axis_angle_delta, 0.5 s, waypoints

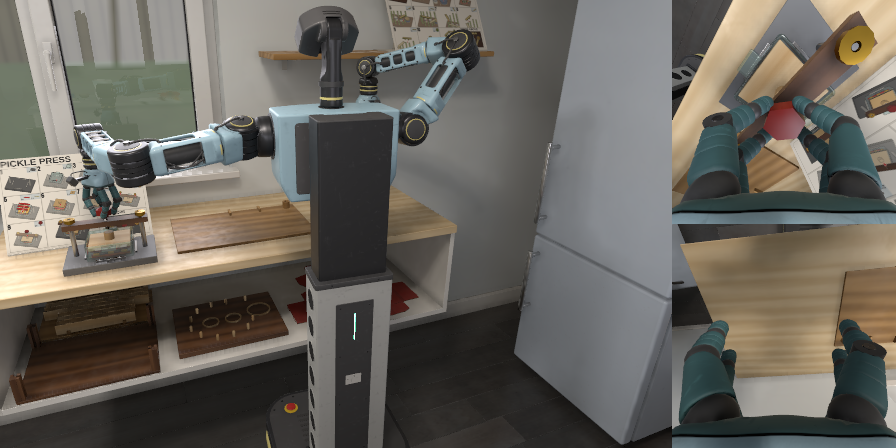R 348 -217 317, 0 0 -100, 0 100 0, 112, tips 19 -66 131, 19 66 131, -19 66 131, -19 -66 131. L 275 628 153, 0 0 -100, 69 72 0, 18, tips 19 16 131, 19 -19 131, -19 -17 131, -19 19 131. Base. Camera -1171 377 656, 88 -28 -38, -30 -95 1

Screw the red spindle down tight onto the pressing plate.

right position: 0.0 -0.1 0.0; rotation: 0.87 -0.41 0.29 0.1; index: 0.0 0.0 0.0; middle: 0.0 0.0 0.0; ring: 0.0 0.0 0.0
left rotation: 0.00 0.00 -1.00 74.4; gripper: 0.3; thumb: 0.0 -0.9 -0.3; index: 0.0 1.6 -0.6; middle: 0.0 1.6 -0.6; ring: 0.0 -1.7 -0.6
base: 0.0 0.0 0.0
